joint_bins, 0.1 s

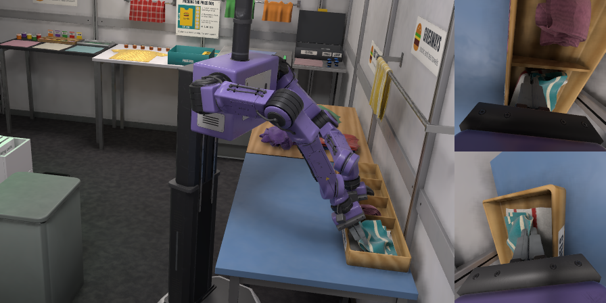R joints 101 11 30 88 -133 -31 17, 602 -106 848, 57 12 -81, -73 -38 -57, 6. L joints 49 13 109 80 -115 -103 26, 540 23 854, 28 8 -96, 88 38 29, 4. Torso joints 841. Base. Camera 904 -1599 1709, -45 81 -37, 86 50 6

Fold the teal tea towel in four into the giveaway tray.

128 129 128 128 127 129 128 11 128 128 128 128 128 128 128 13 128 128 128 128
